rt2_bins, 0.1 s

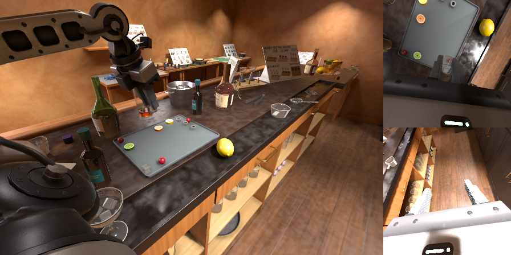R 530 -232 247, 84 12 -53, 14 -99 0, 76. L 318 481 202, 36 9 -93, 22 -97 0, 20. Base. Head 48 30. Camera 100 67 383, 58 64 -50, 74 -67 0

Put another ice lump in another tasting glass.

0 128 128 128 128 128 128 78 128 128 128 128 128 128 215 136 128 128 128 128
